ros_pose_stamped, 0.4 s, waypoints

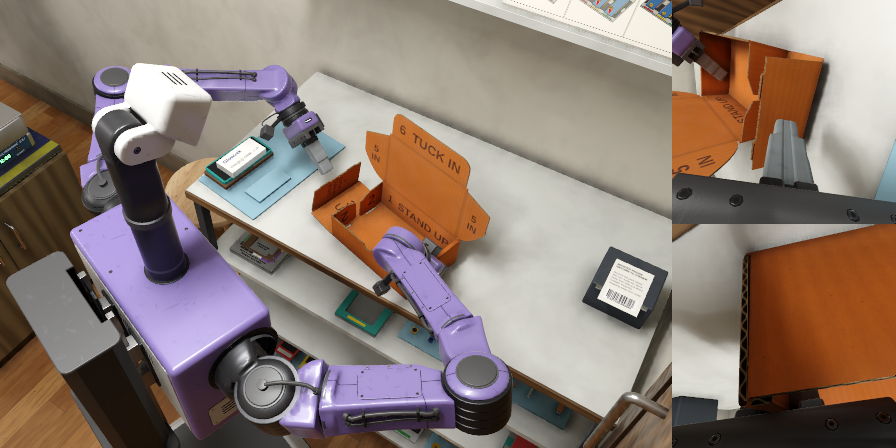R 542 -140 31, 61 3 -79, -4 100 0, 13. L 513 192 86, 4 -77 -64, -2 64 -77, 0. Base. Camera -122 -623 1131, 40 49 -77, 77 -63 0
right_pose: {position: {x: 0.5425, y: -0.1403, z: 0.0309}, orientation: {x: -0.017, y: 0.946, z: 0.007, w: 0.324}}
right_gripper: {position: 0.0131}
left_pose: {position: {x: 0.5129, y: 0.1916, z: 0.0859}, orientation: {x: -0.017, y: 0.905, z: -0.424, w: 0.012}}
left_gripper: {position: 0.0000}
base: {forward: 0.0000, left: 0.0000, turn_left: 0.000}

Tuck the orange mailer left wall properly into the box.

right_pose: {position: {x: 0.5433, y: -0.1402, z: 0.0296}, orientation: {x: -0.017, y: 0.945, z: 0.007, w: 0.327}}
right_gripper: {position: 0.0078}
left_pose: {position: {x: 0.5126, y: 0.2064, z: 0.0234}, orientation: {x: -0.017, y: 0.906, z: -0.424, w: 0.010}}
